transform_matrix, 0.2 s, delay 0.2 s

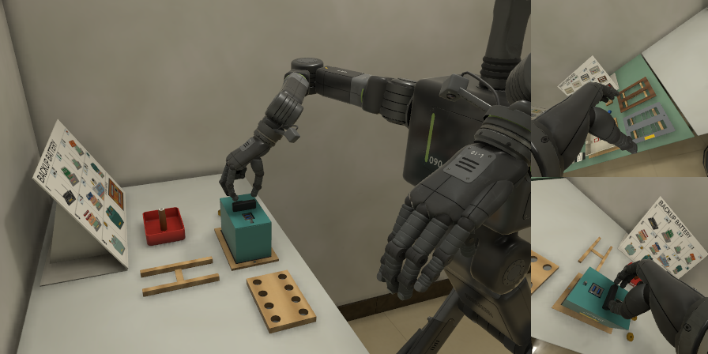R 406 -304 152, 2 0 -100, 99 -11 2, 34, tips 15 22 124, 24 71 125, 6 72 125, -10 40 66, -21 39 60. L 418 282 340, 0 0 -100, -100 0 0, 96, tips 15 12 123, 21 -106 124, 4 -106 125, -13 -107 122, -28 -104 102. Base. Camera 751 561 627, -38 -82 -42, -91 42 0
right matrix: 0.112 0.994 0.017 0.406 0.994 -0.112 -0.002 -0.304 0.000 0.017 -1.000 0.152; gripper: 0.034; thumb: 0.015 0.022 0.124; index: 0.024 0.071 0.125; middle: 0.006 0.072 0.125; ring: -0.010 0.040 0.066; little: -0.021 0.039 0.060
left matrix: 0.000 -1.000 -0.001 0.418 -1.000 0.000 0.002 0.282 -0.002 0.001 -1.000 0.340; gripper: 0.096; thumb: 0.015 0.012 0.123; index: 0.021 -0.106 0.124; middle: 0.004 -0.106 0.125; ring: -0.013 -0.107 0.122; little: -0.028 -0.104 0.102
base: 0.000 0.000 0.000

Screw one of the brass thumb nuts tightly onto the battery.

right matrix: -0.060 0.998 0.008 0.398 0.998 0.060 -0.005 -0.326 -0.005 0.008 -1.000 0.170; gripper: 0.036; index: 0.024 0.072 0.125; middle: 0.006 0.073 0.125; ring: -0.010 0.041 0.066
